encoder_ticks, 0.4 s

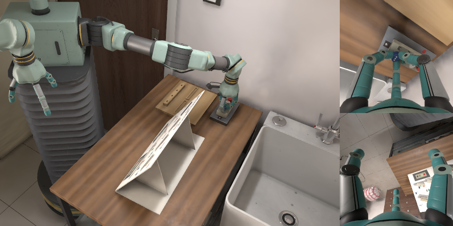R joints 108 10 -77 103 -112 125 143, 383 22 1175, 0 0 -100, 0 100 0, 142, tips 0 -82 147, 71 41 147, -71 41 147. L joints 98 48 110 66 52 83 66, 204 766 918, 2 -1 -100, -93 -36 -1, 13, tips 0 13 145, 14 -8 146, -12 -7 146. Torso joints 405. Base. Camera 1175 326 1853, -71 13 -70, 13 99 6
3282,2166,1168,3224,770,3473,3677,142,0,-82,147,71,41,147,-71,41,147,3158,2599,3297,2799,2635,2991,2804,13,0,13,145,14,-8,146,-12,-7,146,405,0,0,2048

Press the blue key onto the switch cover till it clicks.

3283,2162,1167,3220,770,3474,3676,142,0,-82,147,71,41,147,-71,41,147,3131,2608,3322,2780,2645,2984,2813,0,0,0,138,-6,4,133,6,1,135,405,0,0,2048
